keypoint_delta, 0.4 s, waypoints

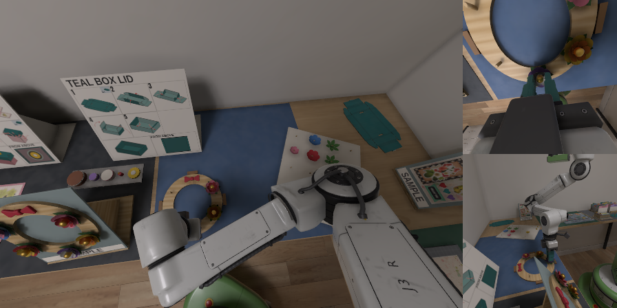R -127 536 -18, 0 100 0, 99 0 14, 21. Base. Head 29 66. Camera 575, 0 91 41, 100 0 0

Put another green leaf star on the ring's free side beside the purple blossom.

R504491502460501495540501505 B500500500
